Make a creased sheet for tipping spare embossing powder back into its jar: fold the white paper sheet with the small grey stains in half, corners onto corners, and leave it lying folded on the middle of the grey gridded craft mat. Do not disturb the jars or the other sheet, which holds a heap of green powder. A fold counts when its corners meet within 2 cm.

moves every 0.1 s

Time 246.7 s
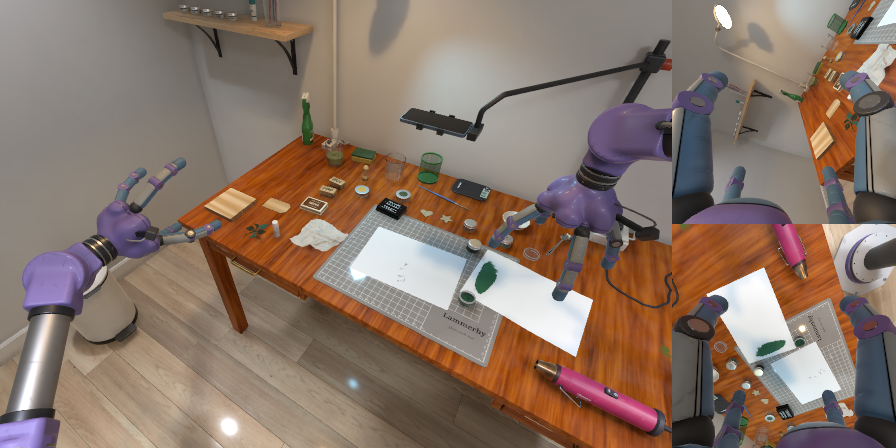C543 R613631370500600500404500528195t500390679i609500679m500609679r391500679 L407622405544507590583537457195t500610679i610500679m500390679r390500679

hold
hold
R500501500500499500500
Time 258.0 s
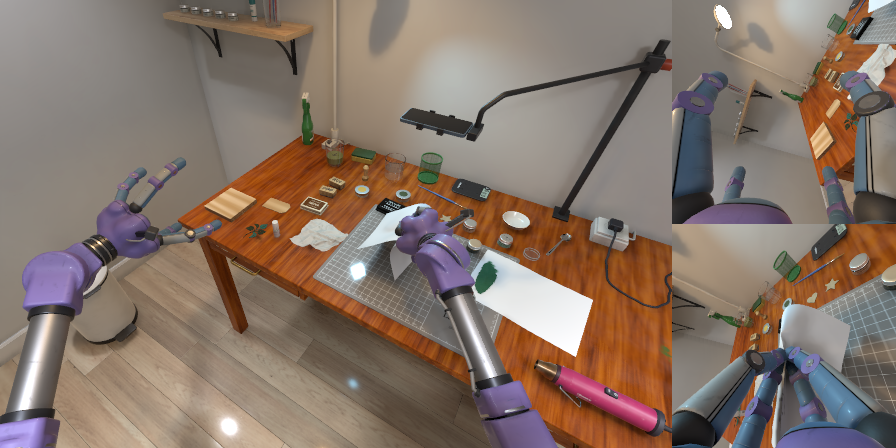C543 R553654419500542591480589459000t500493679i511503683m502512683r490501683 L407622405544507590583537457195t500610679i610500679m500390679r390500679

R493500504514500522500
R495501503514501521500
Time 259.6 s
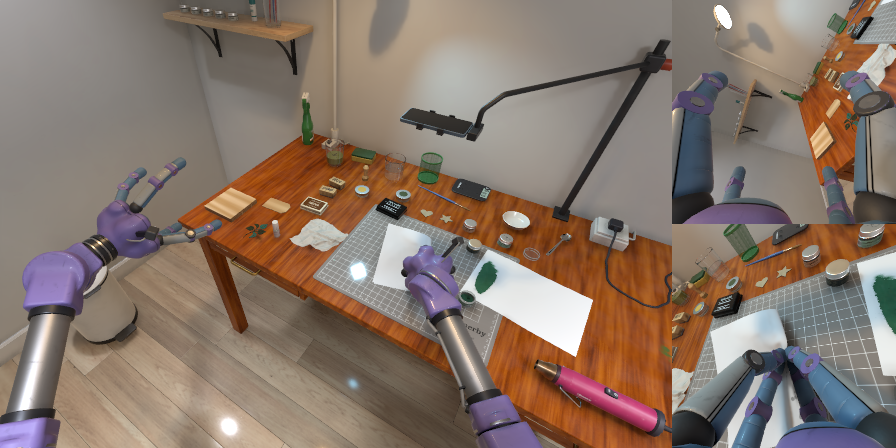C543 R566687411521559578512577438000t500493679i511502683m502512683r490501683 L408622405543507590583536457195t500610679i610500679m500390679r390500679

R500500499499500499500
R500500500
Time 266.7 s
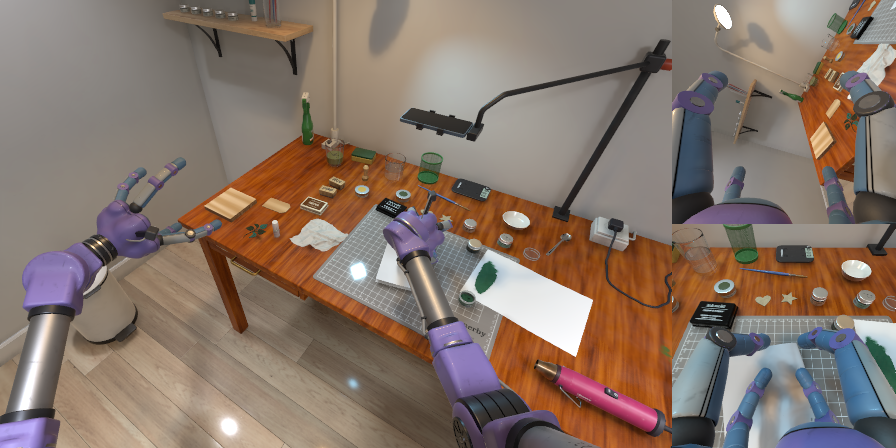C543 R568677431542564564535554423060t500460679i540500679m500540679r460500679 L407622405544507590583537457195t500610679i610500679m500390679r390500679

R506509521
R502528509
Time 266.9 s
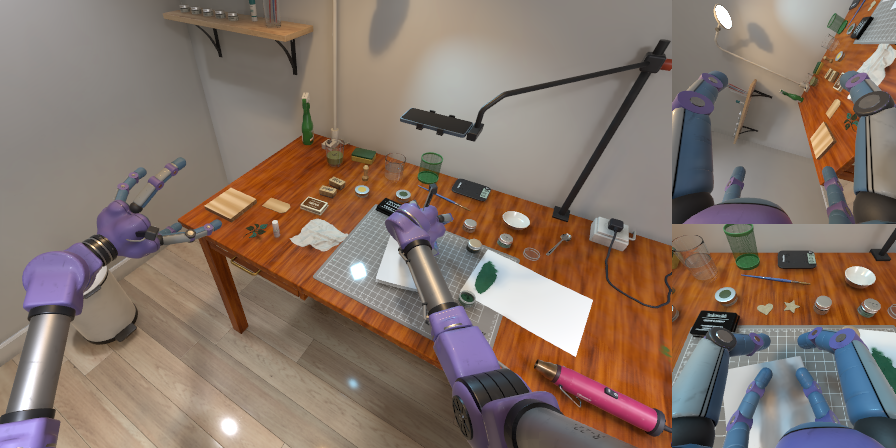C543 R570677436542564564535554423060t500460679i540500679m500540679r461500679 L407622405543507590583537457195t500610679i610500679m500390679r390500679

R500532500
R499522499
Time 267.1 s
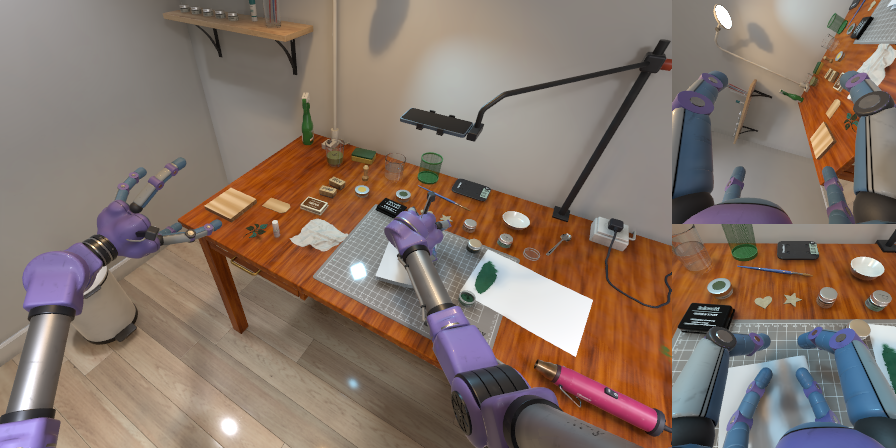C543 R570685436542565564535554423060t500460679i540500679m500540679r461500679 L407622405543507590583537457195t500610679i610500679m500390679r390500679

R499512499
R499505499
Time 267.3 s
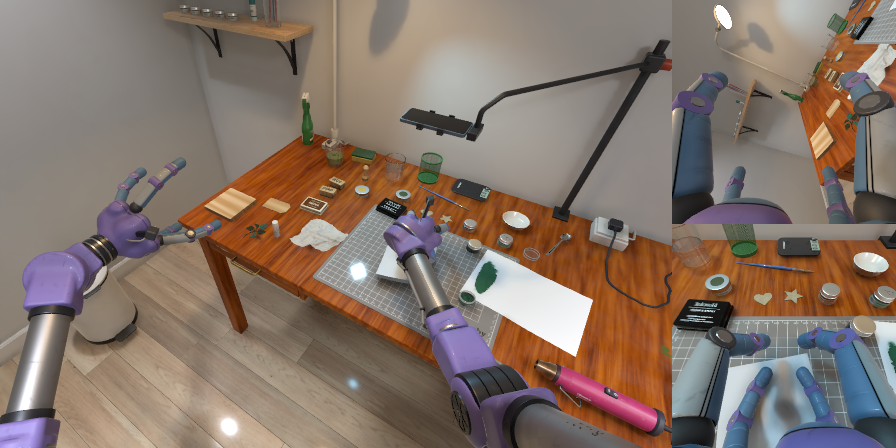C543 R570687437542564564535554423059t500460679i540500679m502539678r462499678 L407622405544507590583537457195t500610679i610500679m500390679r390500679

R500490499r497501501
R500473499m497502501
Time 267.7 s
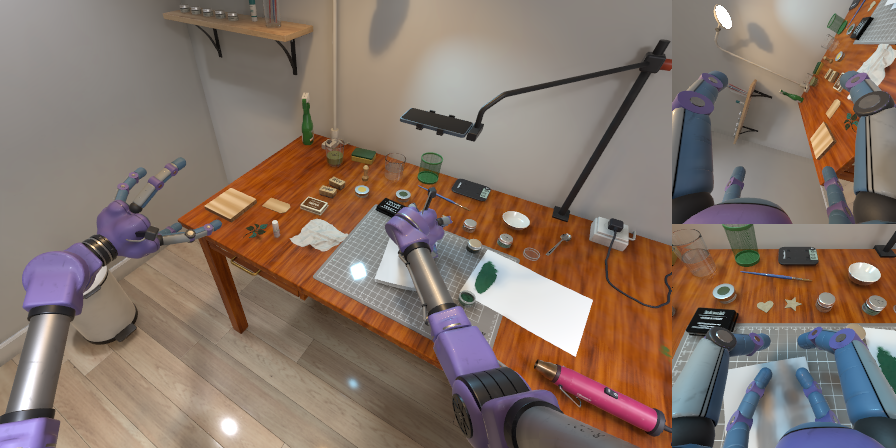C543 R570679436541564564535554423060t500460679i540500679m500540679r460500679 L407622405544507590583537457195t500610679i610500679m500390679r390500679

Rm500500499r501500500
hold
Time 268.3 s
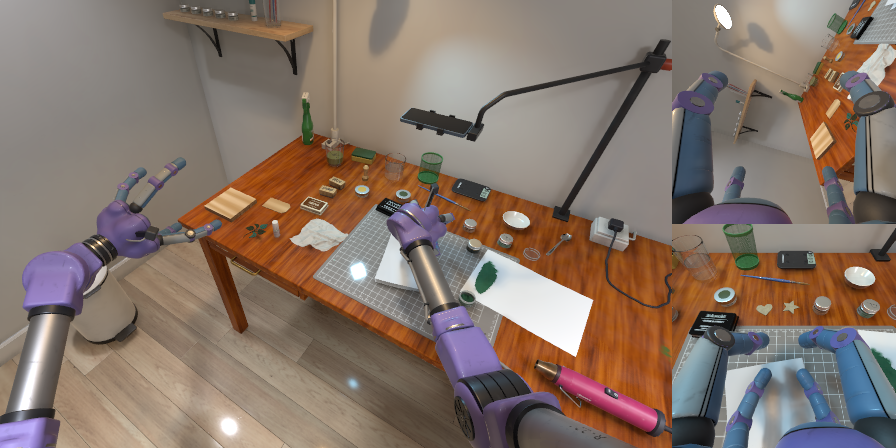C543 R571673435542564564535554423071t500454679i545500679m500545679r456500679 L407622405544507590583536457195t500610679i610500679m500390679r390500679

R517459478
R524466470
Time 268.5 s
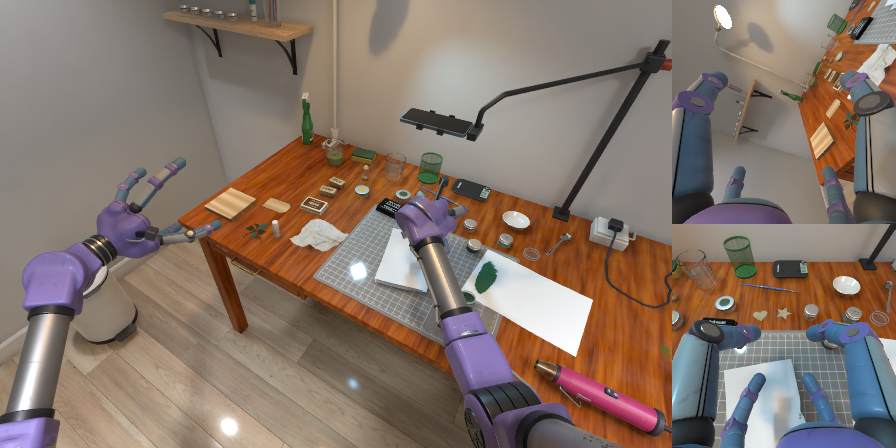C543 R574667431541564564535554424093t500443679i556500679m500556679r444500679 L407622405544507590583536457195t500610679i610500679m500390679r390500679

R528473465
R530478462
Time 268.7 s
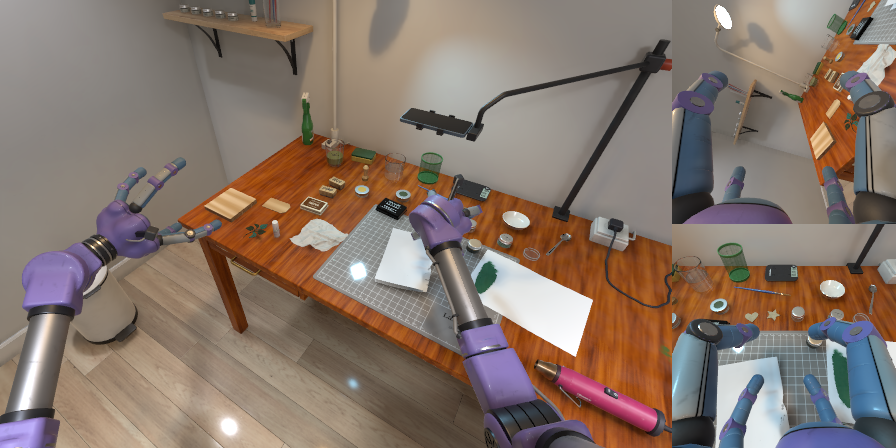C543 R579661424541564565535554424099t500440679i560500679m500559679r440500679 L407622405544507590583536457195t500610679i610500679m500390679r390500679

R531484459
R532487458
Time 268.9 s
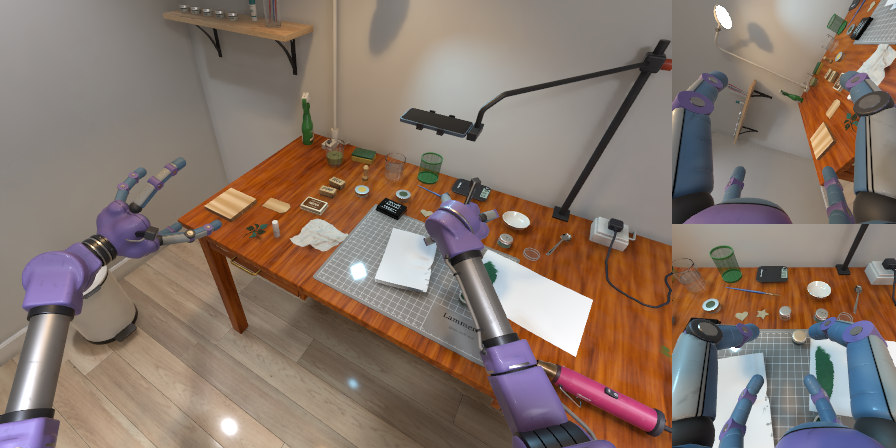C543 R587656413541564565535554424100t500440679i560500679m500560679r440500679 L407622405544507590582536457195t500610679i610500679m500390679r390500679

R533491457
R532494458
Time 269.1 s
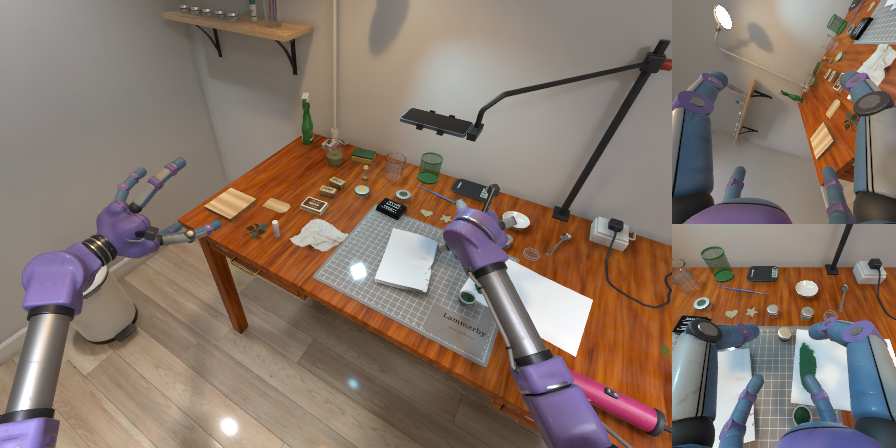C543 R594655404541564565535554424100t500440679i560500679m500560679r440500679 L407622404544507590582536457195t500610679i610500679m500390679r390500679

R526497464
R520498472
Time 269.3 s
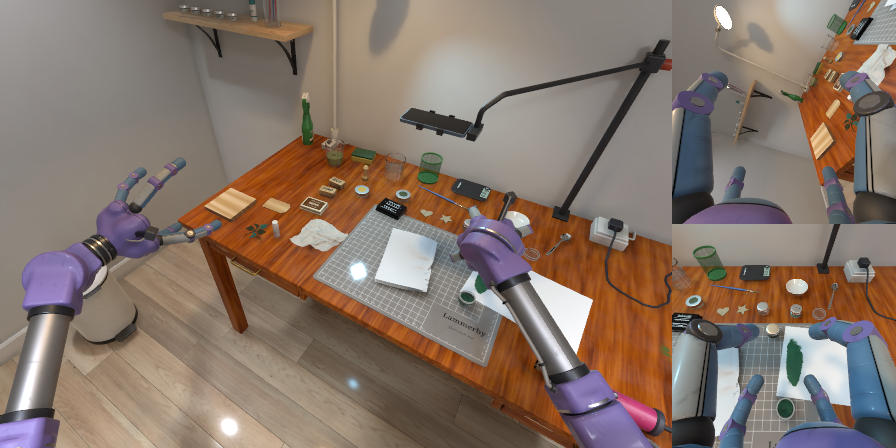C543 R599654397541564565535554424100t500440679i560500679m500560679r440500679 L407622405544507590582537457195t500610679i610500679m500390679r390500679

R511500484
hold
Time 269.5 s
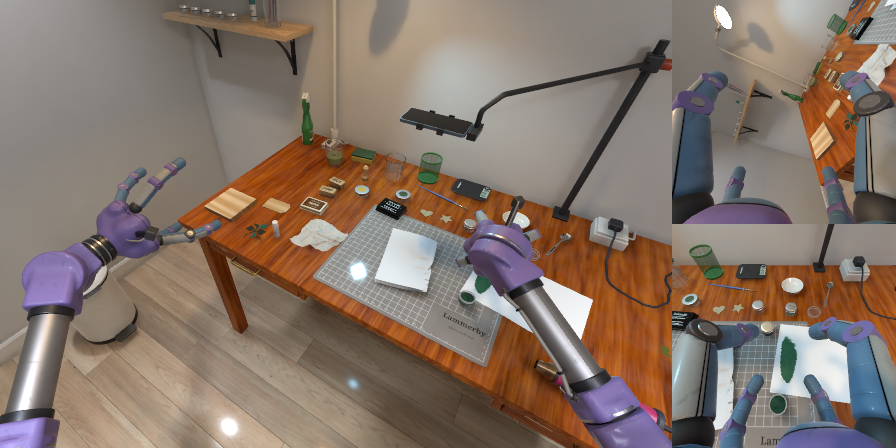C543 R600654394541564565535554424100t500440679i560500679m500560679r440500679 L407622405544507590583537457195t500610679i610500679m500390679r390500679

hold
hold
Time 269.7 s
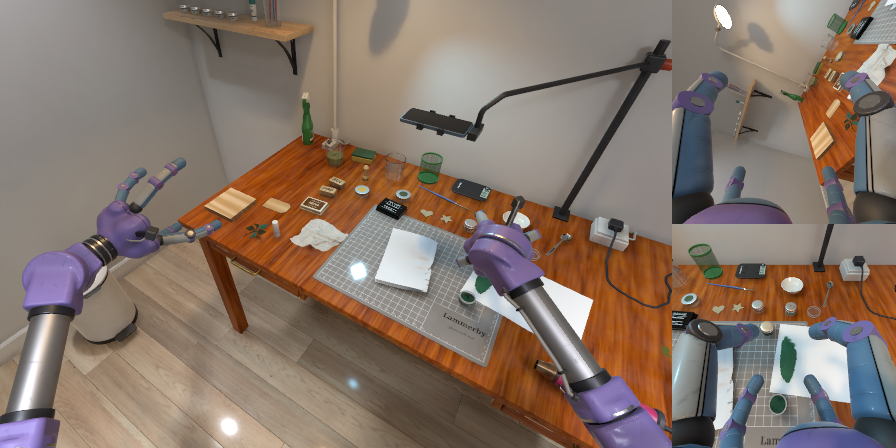C543 R601654394542564564535554423100t500440679i560500679m500560679r440500679 L407622405544507590583536457195t500610679i610500679m500390679r390500679

hold
hold
R489509512t500512500i488500500m500487500r512500500
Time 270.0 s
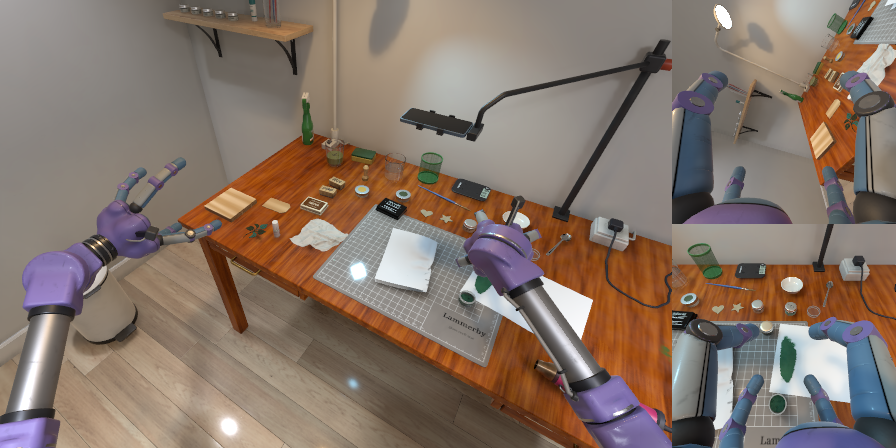C543 R601654394542564564535554423100t500440679i560500679m500560679r440500679 L407622405544507590583537457195t500610679i610500679m500390679r390500679

R476518524
R468522530t500512500i488500500m500487500r513500500
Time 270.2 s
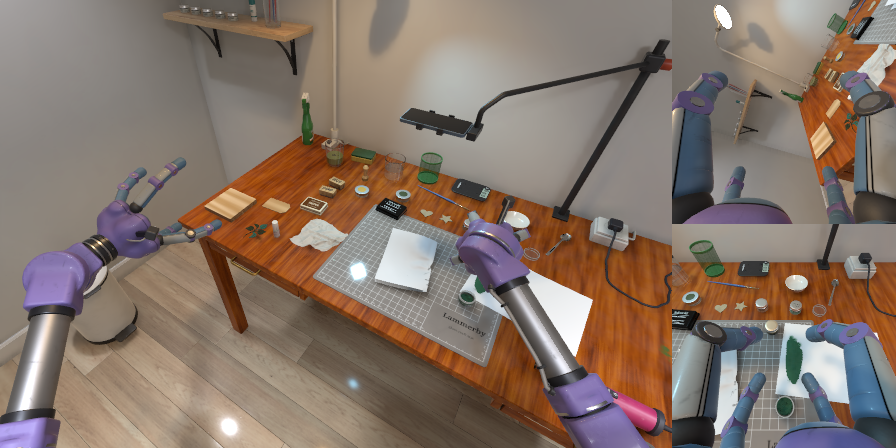C543 R596658399541565564535554423083t500449679i552500679m500551679r448500679 L407622405543507590583536457195t500610679i610500679m500390679r390500679

R468522530t500511500i488500500m500488500r512500500
R468522529501499500500t500508498i488500497m500488496r512500497
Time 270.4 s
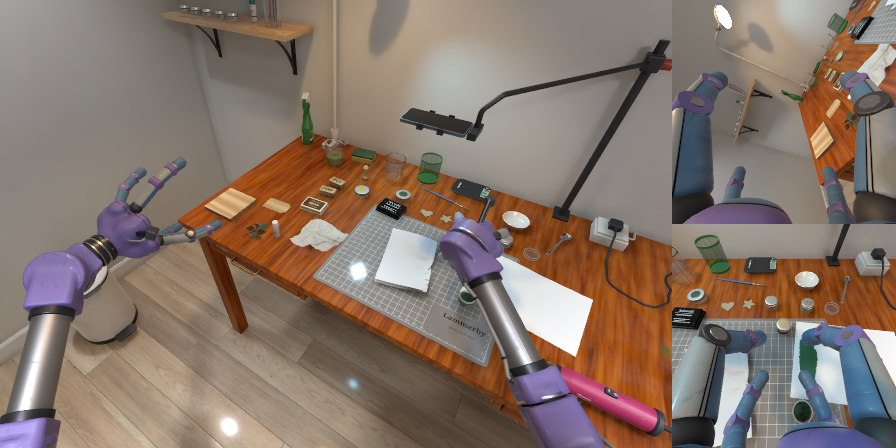C543 R591661404542565564534554423074t500453679i548500679m500547679r452500679 L407622405543507590583537457195t500610679i610500679m500390679r390500679

R468522530t500503500i496500500m500495500r505500500
R468522529t500508498i489500496m500488496r512500496
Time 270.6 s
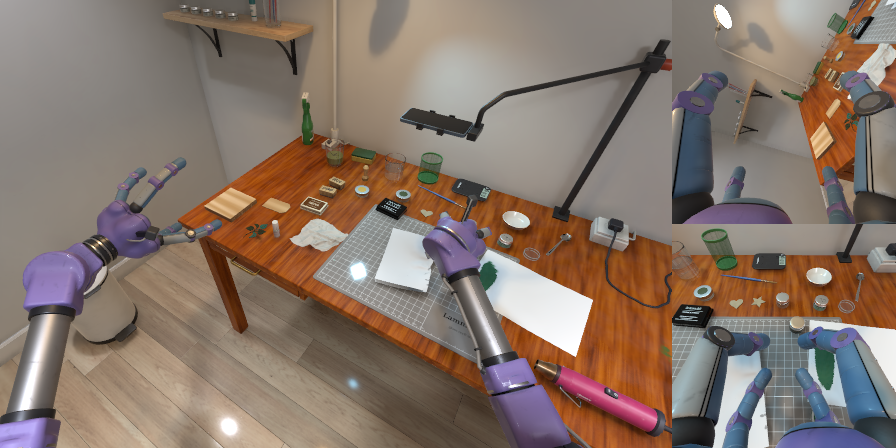C543 R583667412541565564535554423059t500459678i540500678m500538677r461500678 L407622405543507590583537457195t500610679i610500679m500390679r390500679

R468522530t500517493i476500489m500475489r525500489
R468522529501499500500t500503499i494500498m500494498r506500498
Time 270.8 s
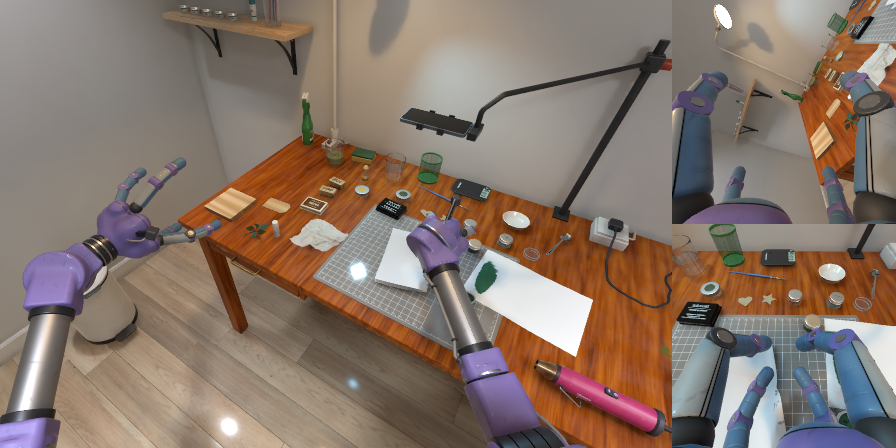C543 R576672418541565564535554423043t500467676i531500675m500529675r470500675 L407622405543507590583537457195t500610679i610500679m500390679r390500679

R471522527t500494503i508500504m500510504r491500504
R481527517
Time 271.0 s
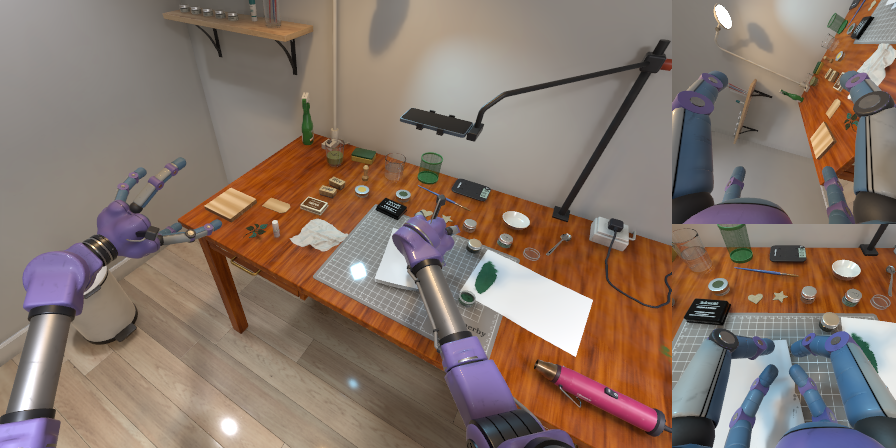C543 R570676424541565564535554424044t500465676i530500675m500529675r470500675 L407622405543507590583537457195t500610679i610500679m500390679r390500679

R492530507500499500500r490500504
R499527500
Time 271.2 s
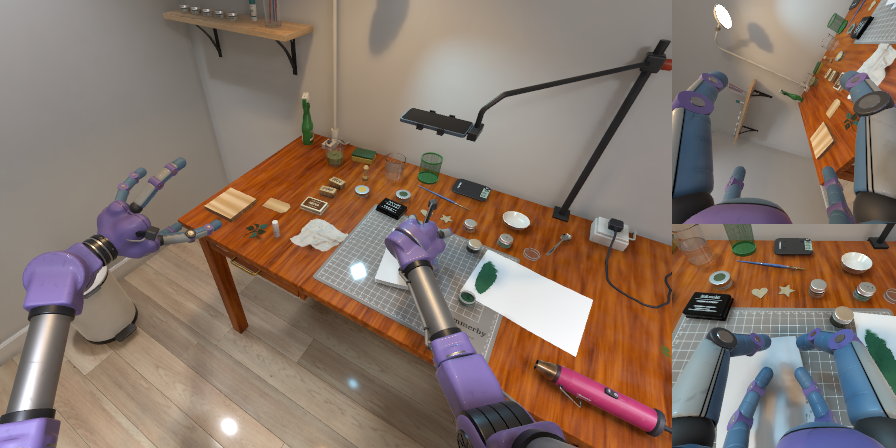C543 R568681426541565564535554423056t500461679i537500678m500537678r463500678 L408622405543507590583536457195t500610679i610500679m500390679r390500679

R501519500
R500510499
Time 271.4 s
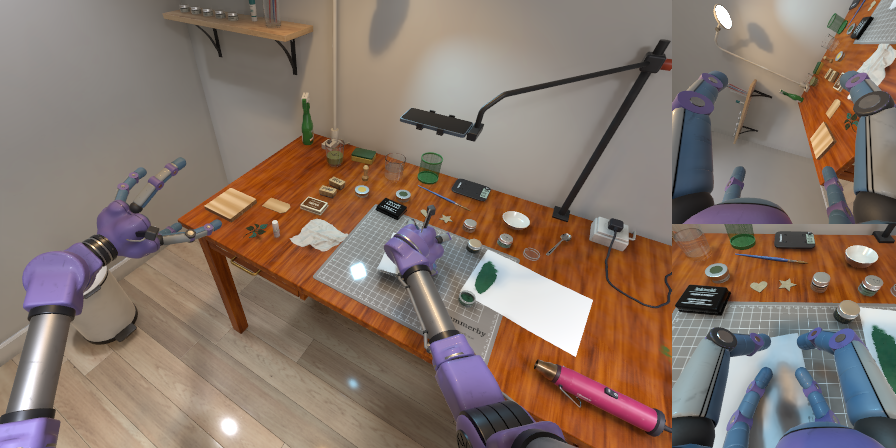C543 R568686426541565565536554424058t500461679i539500678m500538678r461500679 L407622405543507590583537457195t500610679i610500679m500390679r390500679

R501502499m499503501
R501486500r496502501
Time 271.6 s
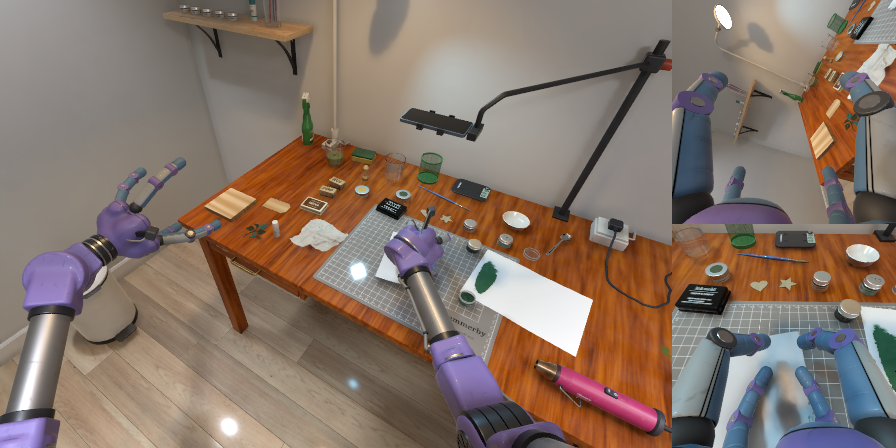C543 R568687426540564565536554424056t500461679i539500678m501537678r463498678 L407622405544507590583537457195t500610679i610500679m500390679r390500679

R502470502m498505501
R506472514m499502501
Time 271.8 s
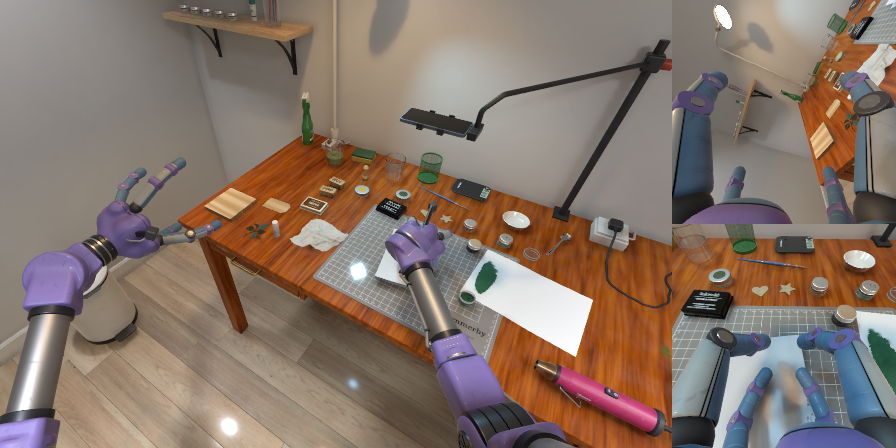C543 R568681426540564565536554424060t500461679i539500678m500540679r460500679 L407622405544507590583537457195t500610679i610500679m500390679r390500679

R510489524r500500501
R507510519m500499500r501500500
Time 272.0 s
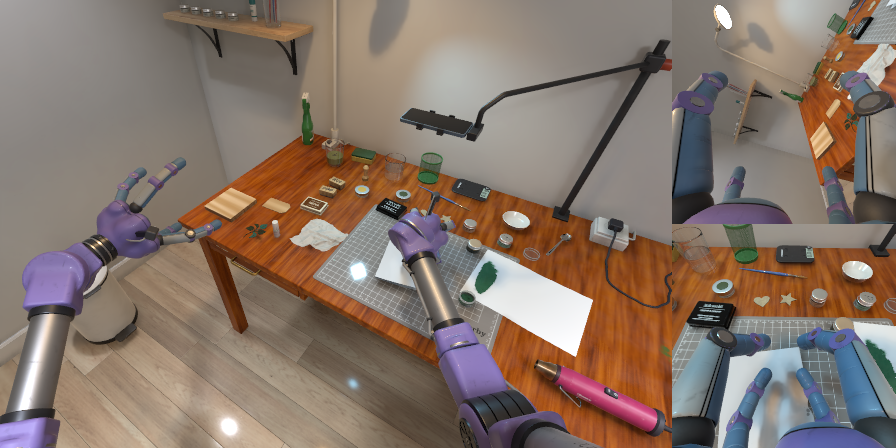C543 R570678431540565565536554424061t500461679i539500678m499541679r460500679 L407622405544507590583537457195t500610679i610500679m500390679r390500679

R502524506r501500500
R500526500
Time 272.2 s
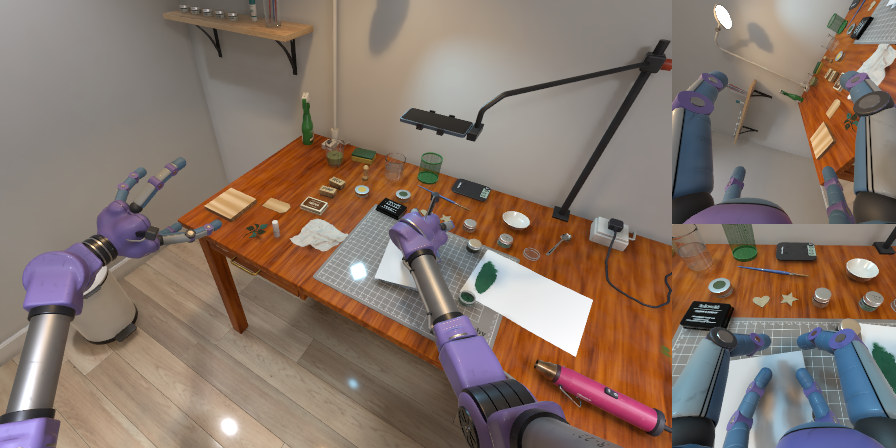C543 R571683433541565565536554424060t500461679i539500678m499540679r460500679 L407622405544507590583537457195t500610679i610500679m500390679r390500679

R500520500
R500510500
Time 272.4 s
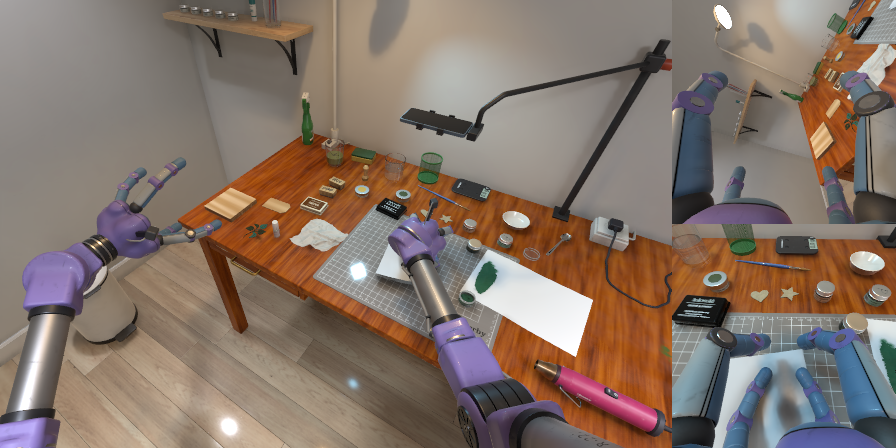C543 R571686433541564565536554424058t500461679i539500678m501539678r462499679 L407622405544507590583537457195t500610679i610500679m500390679r390500679

R500503498
R500486499r497502501
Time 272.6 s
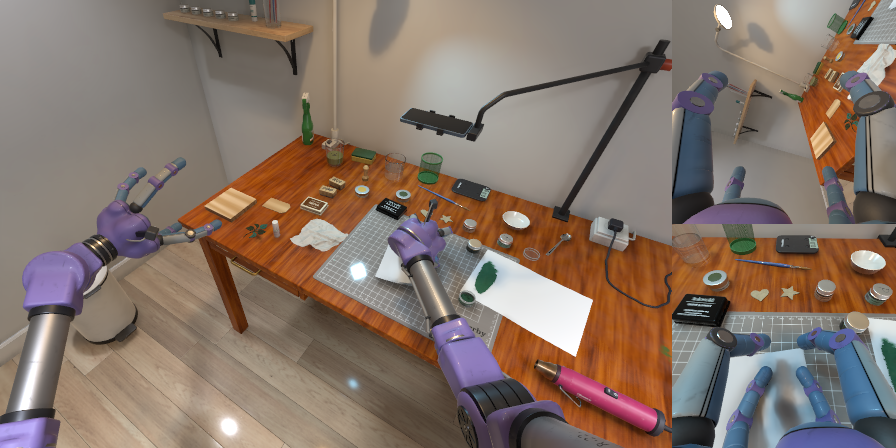C543 R571687433541564565536554424057t500461679i539500678m502538678r463498678 L407622405544507590583537457195t500610679i610500679m500390679r390500679

R501471501m497503501r497503501
R505472513r498501500
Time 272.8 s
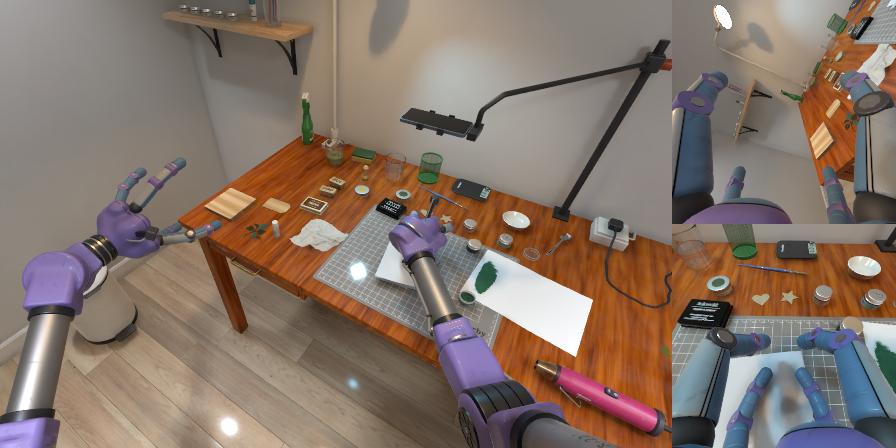C543 R571681433540564565536554424059t500461679i539500678m500539679r461500679 L407622405544507590583537457195t500610679i610500679m500390679r390500679

R509489522m500501500r499500500
R508510518m501500500r500499500
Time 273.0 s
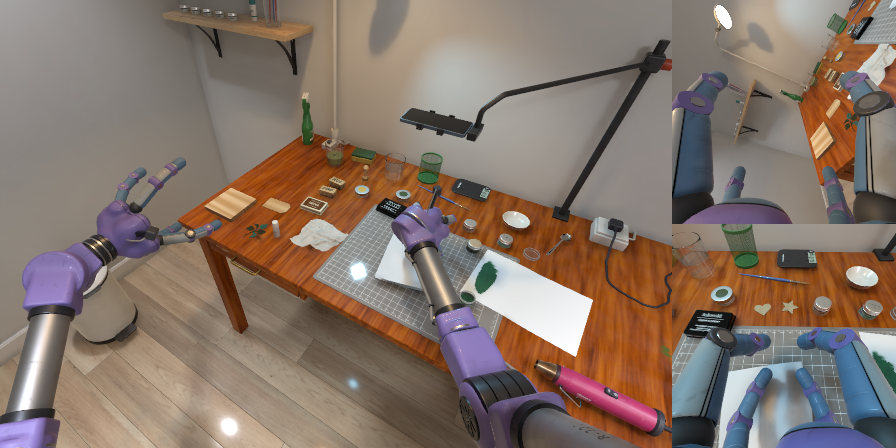C543 R573678437541565565536554424060t500461679i539500678m499540679r460501679 L407622405544507590583537457195t500610679i610500679m500390679r390500679

R502524506
R500526500
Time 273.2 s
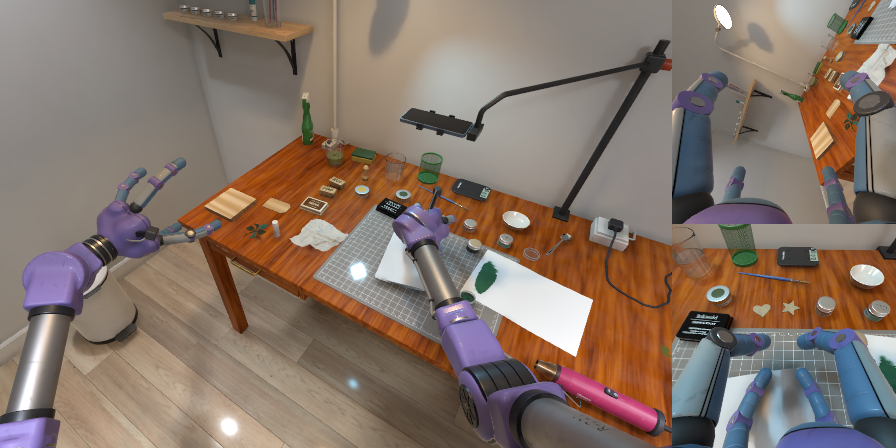C543 R574683439541565564536554424060t500461679i539500678m500540679r460500679 L407622405544507590583537457195t500610679i610500679m500390679r390500679

R499520499
R499510499
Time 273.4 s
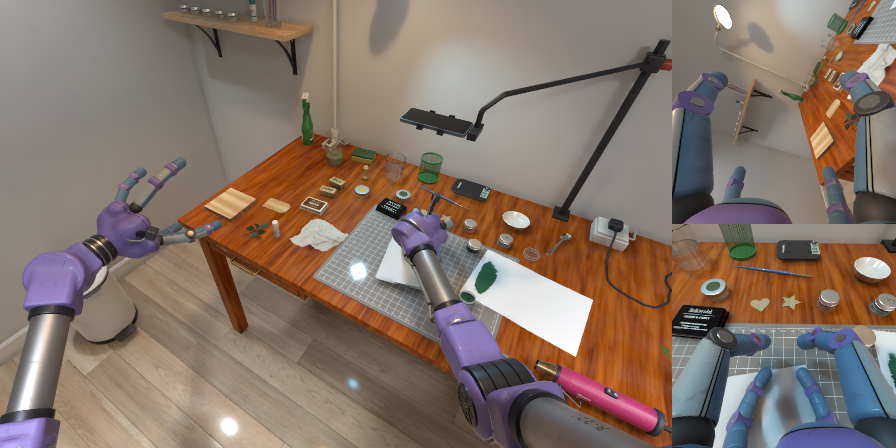C543 R574686439541564565536554424059t500461679i539500678m501539678r461499678 L407622405544507590583537457195t500610679i610500679m500390679r390500679

R499503499
R500486500m497502501r497503501
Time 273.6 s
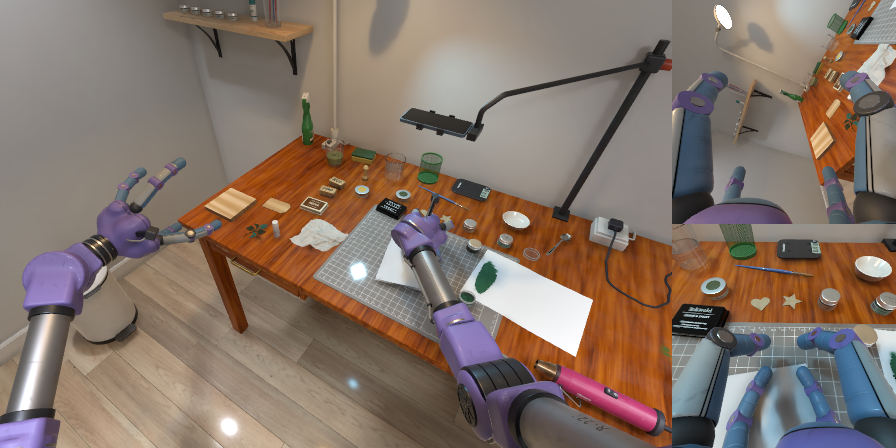C543 R574687439541564565536554424058t500461679i539500678m503538678r463498678 L407622405544507590583537457195t500610679i610500679m500390679r390500679

R500471500m496503501
R500474500m498501500
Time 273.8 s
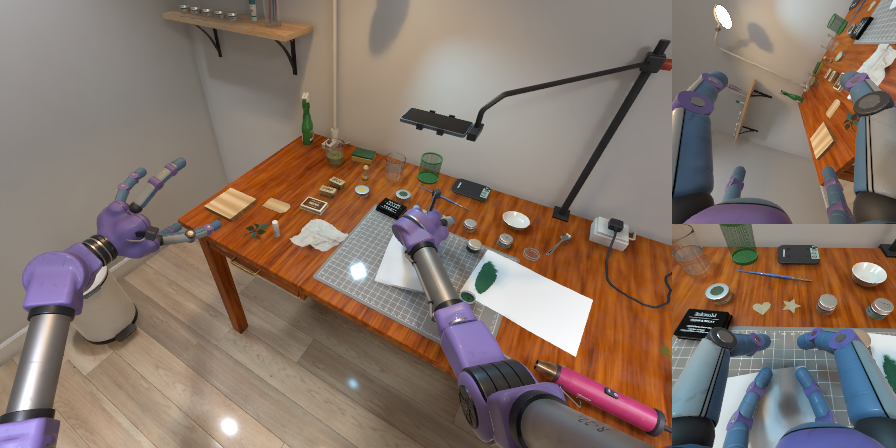C543 R574681439540564565536554424059t500461679i539500678m500540679r460500679 L407622405544507590583537457195t500610679i610500679m500390679r390500679

Rm500501500
Rm501500500r500499500
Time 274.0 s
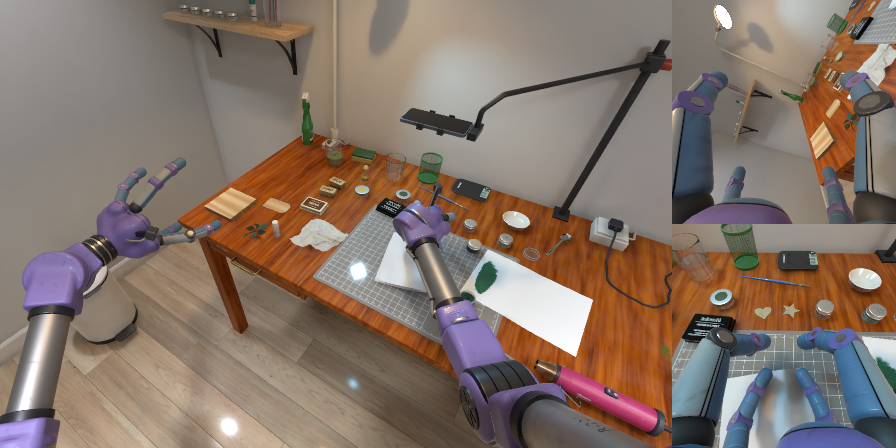C543 R574678439540565565536554424060t500461679i539500678m499540679r460501679 L407622405544507590583537457195t500610679i610500679m500390679r390500679

hold
hold
hold
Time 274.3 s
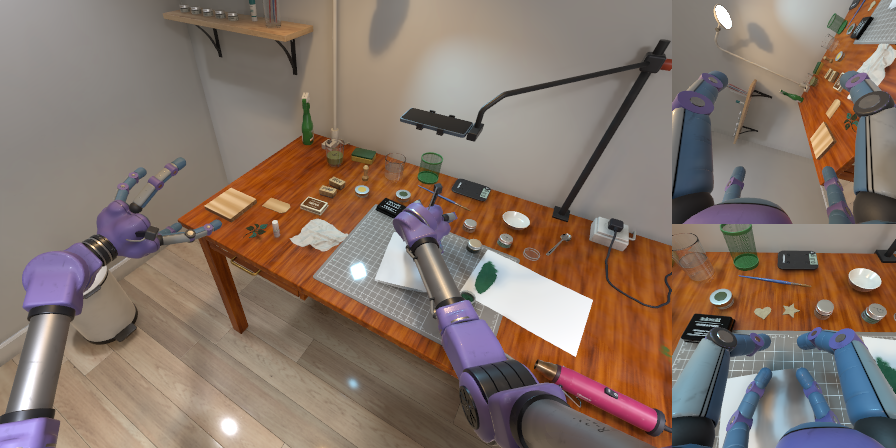C543 R574678439540565565536554424060t500461679i539500678m500540679r460500679 L407622405544507590583537457195t500610679i610500679m500390679r390500679

R505482495t500497500i503500500m500502500r498500500
R511464489t500485500i515500500m500514500r486500500
